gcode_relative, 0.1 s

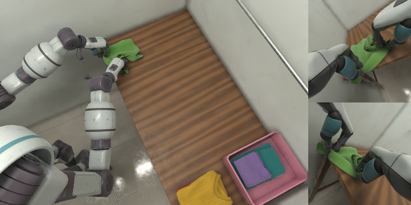R 627 -42 26, 34 2 -94, 94 3 34, 5, tips 22 47 153, 30 72 155, 6 72 154. L 654 103 29, 3 -1 -100, -89 46 -3, 0, tips 22 -46 154, 32 -65 156, 6 -63 154. Base. Camera 208 -502 1148, 28 17 -94, 50 -87 0

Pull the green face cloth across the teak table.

T1 G91 G1 X0.0 Y0.0 Z0.0 A0.0 B0.0 C0.0 S9.6
